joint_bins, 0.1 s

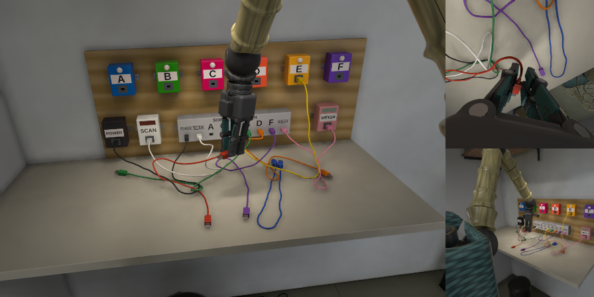R joints 158 21 -58 112 24 -43 -122, 412 -728 151, 11 9 -99, -68 73 -1, 16. Torso joints 610. Base. Camera 386 39 527, 6 -89 -44, -100 -6 -3

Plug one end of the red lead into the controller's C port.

124 126 124 127 138 128 148 0 128 128 128 128
